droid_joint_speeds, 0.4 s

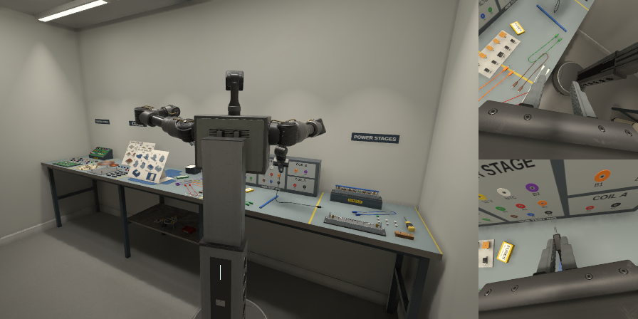R joints 94 30 -116 103 -54 -35 164, 628 -220 210, 57 -2 -82, -9 -100 -4, 11. L joints 125 73 -116 102 -75 48 45, 429 401 412, -5 -65 -76, -99 -8 13, 44. Torso joints 918. Base. Camera -1076 -295 659, 95 22 -21, 23 -97 1

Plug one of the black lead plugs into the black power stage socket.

[-0.60, -0.39, 0.47, -0.81, -0.23, -0.10, -0.16, 1.00, 0.00, 0.00, 0.00, 0.01, 0.00, 0.00, 0.01, 0.60, -0.001, 0.000, 0.000, 0.000]
